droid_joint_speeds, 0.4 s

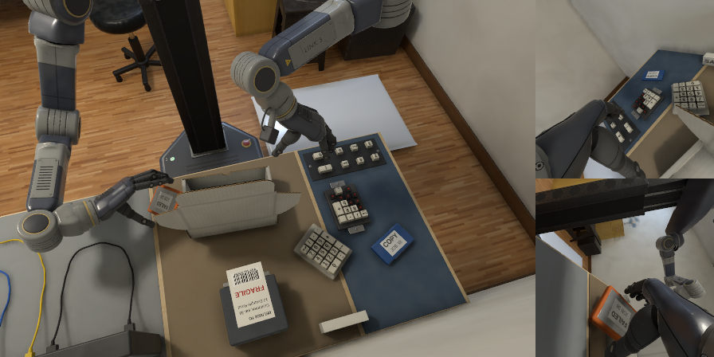R joints 40 38 -43 65 98 -112 -136, 443 -131 55, 17 73 -66, -77 52 37, 96, tips 15 -9 123, 21 103 125, 4 103 125, -12 104 122, -27 101 104. L joints 38 98 -96 105 73 -108 140, 457 219 155, 3 -6 -100, -27 -96 5, 96, tips 15 12 123, 21 -106 124, 4 -106 125, -13 -107 122, -28 -104 102. Torso joints 544. Base. Camera 812 36 768, -45 13 -88, 26 97 2

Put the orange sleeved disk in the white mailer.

[0.03, 0.03, -0.22, -0.06, 0.10, 0.14, -0.08, 0.00, 0.000, 0.000, 0.000, 0.000, 0.000, 0.000, 0.000, 0.000, 0.000, 0.000, 0.000, 0.000, 0.000, 0.000, 0.000, 0.00, 0.00, 0.00, 0.00, 0.00, 0.00, 0.00, 0.00, 0.000, 0.000, 0.000, 0.000, 0.000, 0.000, 0.000, 0.000, 0.000, 0.000, 0.000, 0.000, 0.000, 0.000, 0.000, -0.001, 0.000, 0.000, 0.000]
